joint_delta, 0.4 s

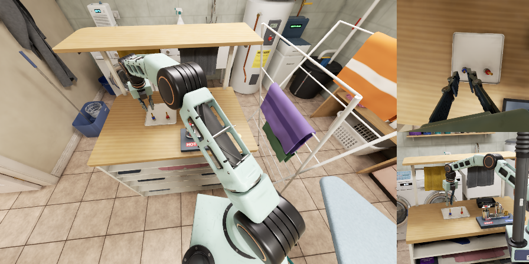R joints -44 56 9 52 -13 61 21, 527 519 115, 18 11 -98, 53 -85 0, 24. Torso joints 367. Camera -7 146 645, 60 9 -80, 15 -99 0

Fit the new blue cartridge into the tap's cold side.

R503506499518500475501500
